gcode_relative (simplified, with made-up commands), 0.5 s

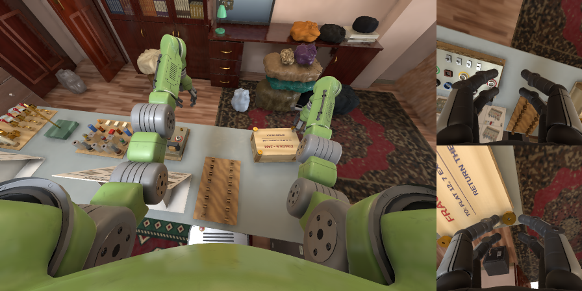R 611 -427 116, 0 0 -100, 95 -30 0, 31, tips 19 -24 147, 18 23 146, -18 23 147, -18 -23 147. L 683 175 223, 0 0 -100, 13 -99 0, 38, tips 19 27 147, 18 -27 147, -18 -27 146, -18 27 146. Base. Camera 104 0 747, 52 1 -85, 2 -100 0

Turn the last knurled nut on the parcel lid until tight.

T1 G91 G1 X17.3 Y5.5 Z-0.5 A-0.1 B0.0 C60.2 S31.3
